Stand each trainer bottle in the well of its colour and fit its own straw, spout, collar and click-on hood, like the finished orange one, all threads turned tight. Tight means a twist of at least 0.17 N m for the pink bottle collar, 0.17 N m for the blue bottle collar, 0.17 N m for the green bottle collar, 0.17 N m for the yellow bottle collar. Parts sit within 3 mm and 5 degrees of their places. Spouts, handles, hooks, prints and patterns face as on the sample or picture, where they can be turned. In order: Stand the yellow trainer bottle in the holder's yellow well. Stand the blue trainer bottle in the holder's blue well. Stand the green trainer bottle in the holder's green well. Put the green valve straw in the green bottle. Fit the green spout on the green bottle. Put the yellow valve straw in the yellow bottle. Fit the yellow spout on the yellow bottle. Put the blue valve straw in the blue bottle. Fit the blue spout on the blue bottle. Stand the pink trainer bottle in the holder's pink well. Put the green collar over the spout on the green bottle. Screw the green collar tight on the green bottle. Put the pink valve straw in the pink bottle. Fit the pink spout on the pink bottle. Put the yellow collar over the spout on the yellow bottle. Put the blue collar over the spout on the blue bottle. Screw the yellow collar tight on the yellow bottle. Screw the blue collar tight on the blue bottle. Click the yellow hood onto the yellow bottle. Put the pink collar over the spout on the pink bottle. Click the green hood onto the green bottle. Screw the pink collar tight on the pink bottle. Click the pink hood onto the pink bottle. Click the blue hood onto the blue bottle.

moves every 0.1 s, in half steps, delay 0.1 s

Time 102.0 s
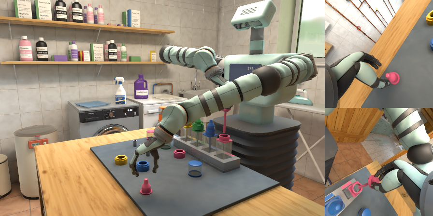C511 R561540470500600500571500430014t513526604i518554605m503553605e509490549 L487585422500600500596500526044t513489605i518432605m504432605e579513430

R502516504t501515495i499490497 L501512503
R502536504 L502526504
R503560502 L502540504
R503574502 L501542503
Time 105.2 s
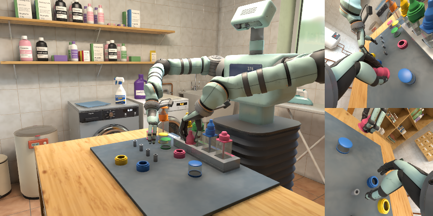C511 R487577475501600500485501401065t513500605i517578605m503578605e502509566 L529565449500600499573500432022t513478604i517444605m504443605e612501409

R413534507499534502500 L552476535501536498500
R415534506499532502500 L552478537501538498500
R422532503499530502500 L552480537501538498500
R438526503501524503500 L552484535501536498500
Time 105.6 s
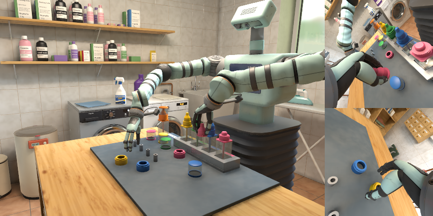C511 R467585477501600500460500408065t513500605i517578605m503578605e504517560 L540560457499600499551500414022t513478604i517444605m504443605e616500407

R460516502501516503500 L552486535501536498500
R480508502499508502500 L553490536501538498500
L553492536501538498500
R502496501 L549496535501534498500
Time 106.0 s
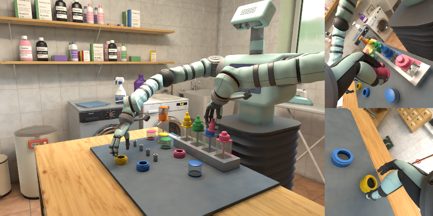C511 R459590477500600500451501413065t513500605i517578605m503578605e506521557 L551558464500600500526500403022t513478604i517444605m504443605e618501407

L545502533500532500500
L538504527500526500500e495502501
L527504518501518498500t501489497i500507498m500505498e492500502
L515502511501512498500
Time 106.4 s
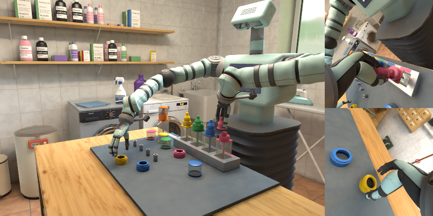C511 R459589477500600500451500413065t513500605i517578605m503578605e506521556 L560559470499600500504500400022t513479604i517443605m504443605e618501407

L506500506
Lt501488497m500504498
hold
hold
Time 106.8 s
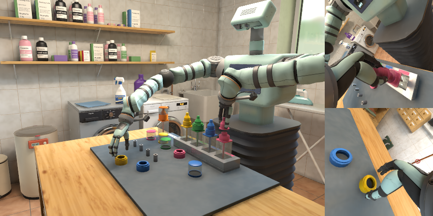C511 R459589477500600500451500413065t513500605i517578605m503578605e506521557 L561560470500600500500500400023t513479604i518444605m504443605e617501407

hold
hold
R502496504 L501498503
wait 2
R503508502500502500500 L504506500t501487497
R505520503 L506514501t501486497i500508498
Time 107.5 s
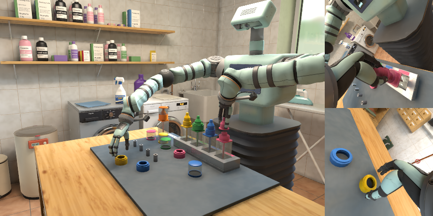C511 R459590477500600500451500413065t513500605i517578605m503578605e506521556 L561560470500600500501500400023t513479604i518444605m503443605e617502407

R505526503 L506518501
R503530502t500502500i500498500m500497500 L503520502m500505499
R503524502t500508500i500492500m500492500 L501516503
R503514502t500511500i500489500m500488500 L501510503t501490498i499506499m500504499
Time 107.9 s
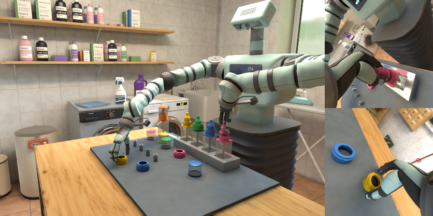C511 R459596477500600500450500413063t513501605i517577605m503576605e508526554 L562565470500600500501500400023t513479604i518444605m503443605e617505407

R502506504t500511500i500489500m500488500 L502504501t500497499i500502499m500501499
Rt500510500i500489500m500488500 L502500501t500501500i500499500m500499500
Rt500502500i500499500m500500499 Lt500501500m500499500
R503494502t501511499i500496499m500499499 Lt500501500i500498500m500498500
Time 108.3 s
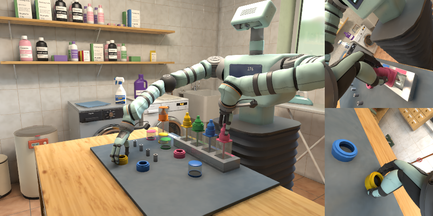C511 R459598477500600500450500413046t513508605i517567606m503566606e509527554 L562566470500600500501500400025t512480604i518442605m503442605e617505407

R506484506499498502500t501520497i500492498m500497498 Lt500502500i500498500m500497500
R511470509499494502500t501521497i500488498m501494499 L501494503t500506500i500494500m500494500
R527450518500486500500t501521496i500485498m501491498e477458540 L501482503499498502500t500507500i500493500m500494500
R543436530501476498500m501490498e471446557 L496468502499496502500t500502500i500498500m500499500
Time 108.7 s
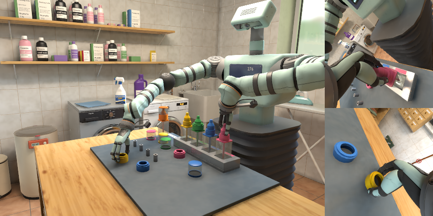C511 R461594478499600500453500412044t513510604i518568605m503568605e505521560 L562565470500600500501500400033t512484605i518438605m503438605e618504407

R555432537500468500500t501521496i499485498e474452568 L477456500500488500500t500505500i500495500m500495500
R560434540498464499500e481462570 L454452499500478500500t500509500i500490500m500490500
R559438541499462497500 L435468497500470500500t500513500i500486500m500486500
R559442539501462498500 L424490495500464500500
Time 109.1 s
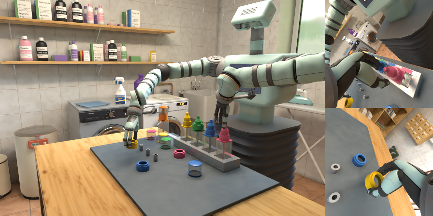C511 R472580485499600499476499403044t513510604i518567605m504567605e500511575 L554556470500600500513500401049t512491605i518430605m503430605e614500408

R560446537501462498500 L421506493500462500500
R561448538501462498500 L422516494499462502500
R561450538501462498500 L422524494499462502500
R561450538501462498500 L422528494501462503500e454510520
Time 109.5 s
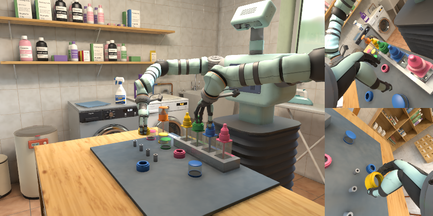C511 R485569493499600499504499400044t513510604i518567605m504567605e500507587 L536559468501600500541500409064t512499605i518422605m503422605e604502411

R560454540501462498500 L422532494501462503500
R560458540501462498500 L422536494499462502500
R560462537501462498500 L422538494499462502500
R560464537501464498500e505484524 L422540494498462503500
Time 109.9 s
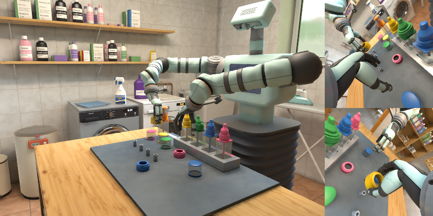C511 R498560502499600499532500405044t513510604i518567605m504567605e501503595 L519567467501600501565500424064t512499605i518422605m503422605e594505417

R560466537501464498500e505484524 L422542494498460503500
R561468538501462498500e504490516 L422544494499460502500
R561474538501462498500e504494516 L423548493499462502500
R560476537501462498500e504496514 L423548493498462503500
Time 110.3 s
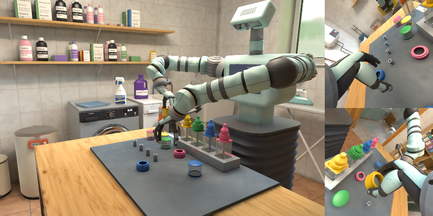C511 R511553510499600500557500418044t513510604i518567605m504567605e502500601 L501577465501600500585499447064t512499605i518422605m503422605e582509427

R561484535501462498500e502498508 L427550495499464502500
R561488535501464498500 L434544494499468502500
R556494535501466498500 L452534495498476503500
R552498530501468498500 L471520497498484503500
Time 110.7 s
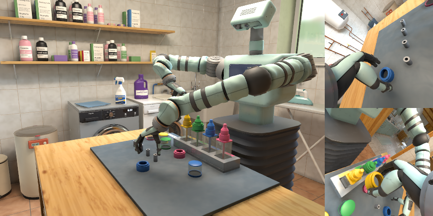C511 R524550518499600500577500437044t513510604i518567605m504567605e503499603 L485587464501600501595499469064t512499605i518422605m503422605e572517439

R541502521501476498500 L489510498499492502500
R527504513501484498500
R513500505 L503498499
R506498501500498500500
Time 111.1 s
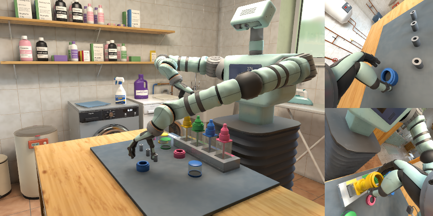C511 R531551523500600500586500450044t513510604i518567605m504567605e503500604 L482589464500600500597500474064t512499605i518422605m503422605e571518442

hold
hold
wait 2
R504498498 L505496499
R503498495t502522497 L506496497
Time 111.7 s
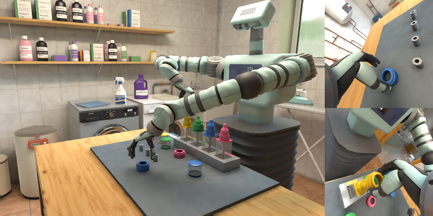C511 R531551523500600500587500450044t513510604i518567605m504567605e503501604 L482589463500600500597500474064t512499605i518422605m503422605e571518442

hold
L504496500
hold
hold
R504512500 L503508502500498500500
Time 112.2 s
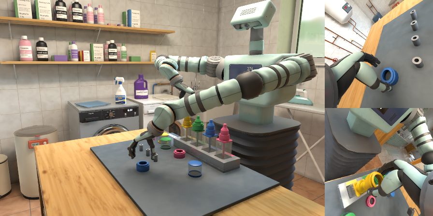C511 R531552522500600500587500450044t513510605i518567605m504567605e503501603 L482589463500600500597500474064t512499605i518422605m503422605e571518441

R505530499 L503520502
R505546499 L502526501
R503554499 L503528499t500497500i499504500m500503500
R502546501 L504524500t500492500i499509500m500509500
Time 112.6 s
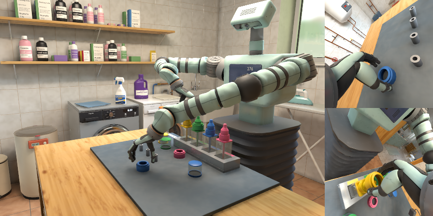C511 R531560522500600500587500450044t513510605i518567605m504567605e503507602 L482594463500600500597500475064t512499605i518422605m503422605e571523444

R503534499 L504516500t500488500i500513500m500512500
R503522499 L504506500t500489500i500513500m500512500
R503514499499502502500 Lt500489500i500512500m500512500
R504506500499520502500 Lt501497500i500502500m500499500
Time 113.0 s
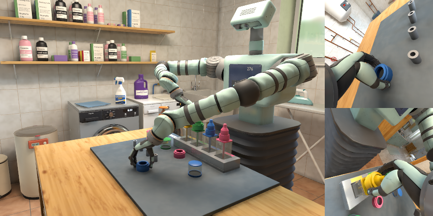C511 R531567522500600500587500450044t513510605i518567605m504567605e503511602 L482598463500600500597500475046t512492605i518433605m503433605e571525445

R504500500500542500500e507486527 L504494500t501488499i500505499m500500499
R502500501502564501500 L506484501t502479497i500509498m501502498
R500500500502580501500 L510466503500504500500t501478497i499512498m501506499
R502500501500586500500 L524442507500512500500t501478496i499515498m500508499e508452466
